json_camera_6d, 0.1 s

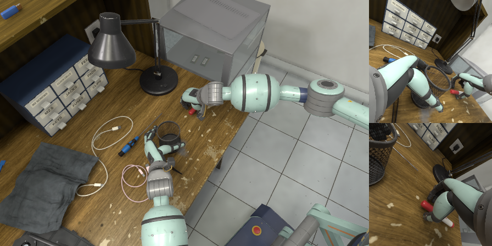R 33 -56 1035, 13 41 90, -78 -52 35, 37, tips 15 21 124, 23 72 125, 6 72 125, -10 40 66. L -57 49 908, 50 -42 76, 84 44 -31, 96, tips 15 12 123, 21 -106 124, 4 -106 125, -13 -107 122. Camera 855, -3 -54 -84
{"right": {"position": [0.033, -0.056, 1.035], "rotation": [-0.611, 0.750, -0.253, -0.781, -0.518, 0.348], "gripper": 0.037, "thumb": [0.015, 0.021, 0.124], "index": [0.023, 0.072, 0.125], "middle": [0.006, 0.072, 0.125], "ring": [-0.010, 0.040, 0.066]}, "left": {"position": [-0.057, 0.049, 0.908], "rotation": [0.207, -0.792, -0.574, 0.843, 0.442, -0.307], "gripper": 0.096, "thumb": [0.015, 0.012, 0.123], "index": [0.021, -0.106, 0.124], "middle": [0.004, -0.106, 0.125], "ring": [-0.013, -0.107, 0.122]}}

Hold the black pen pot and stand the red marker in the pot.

{"right": {"position": [0.035, -0.053, 1.040], "rotation": [-0.610, 0.751, -0.253, -0.780, -0.514, 0.357], "gripper": 0.037, "thumb": [0.015, 0.021, 0.125], "index": [0.024, 0.073, 0.126], "middle": [0.006, 0.072, 0.125], "ring": [-0.010, 0.040, 0.066]}, "left": {"position": [-0.054, 0.046, 0.914], "rotation": [0.206, -0.793, -0.573, 0.844, 0.440, -0.307], "gripper": 0.096, "thumb": [0.015, 0.012, 0.123], "index": [0.021, -0.106, 0.124], "middle": [0.004, -0.106, 0.125], "ring": [-0.013, -0.107, 0.122]}}
